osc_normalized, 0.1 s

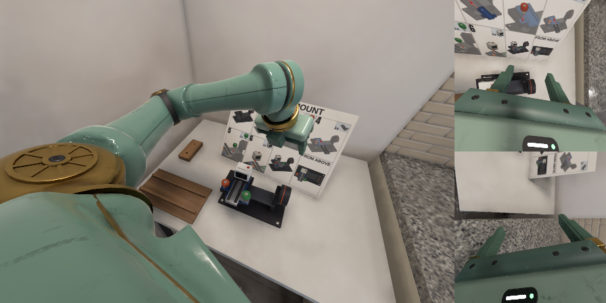R 470 -230 228, 42 61 -67, 53 43 73, 110. L 462 187 245, 50 -7 -87, 11 -98 14, 65. Base. Head 46 44. Camera 118 59 542, 50 52 -70, 72 -69 0

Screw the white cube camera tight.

done
